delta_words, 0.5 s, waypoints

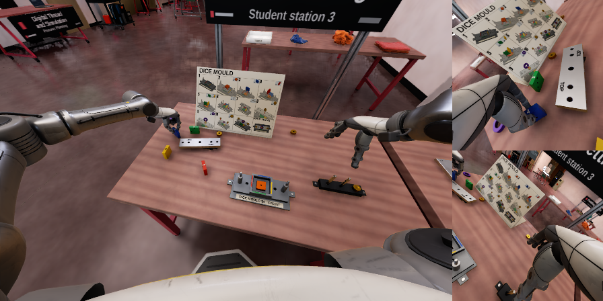R 362 361 311, 0 100 0, -10 0 99, 104, tips 9 -10 133, 25 112 135, 7 113 135, -11 113 131. L -268 536 595, 0 100 0, -71 0 -70, 2, tips 16 -37 134, 17 -63 135, 7 -47 75, -11 -44 67. Base. Camera 581, 0 77 64, 100 0 0

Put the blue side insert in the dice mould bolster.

R right 1 tipaway 0 L right 4 up 19 near 2 cw 1 close 2t500495498i501505499m500500495r500499496 B500499500
